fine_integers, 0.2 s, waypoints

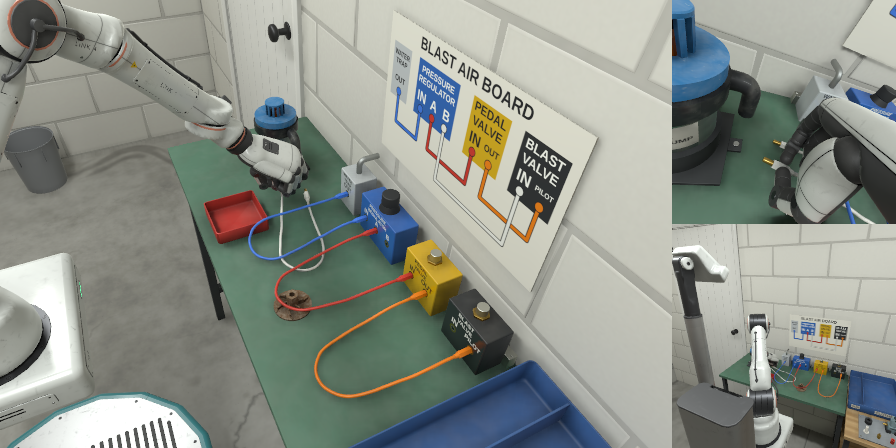R 662 294 33, 8 18 -98, 92 -39 0, 0, tips 25 52 154, 26 79 157, 9 62 93, -14 59 83, -31 58 75. Base. Camera 353 -635 796, 33 66 -67, 90 -44 1
66244,29380,3271,-25192,-16789,-2469,0,2464,5175,15414,2606,7864,15670,909,6228,9344,-1420,5895,8290,-3080,5817,7537,0,0,0

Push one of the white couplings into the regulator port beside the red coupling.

66207,29369,3330,-25183,-16793,-2435,47,2471,5535,15264,2696,7472,15465,909,6314,9117,-1480,5971,8110,-3048,5840,7436,2,3,2
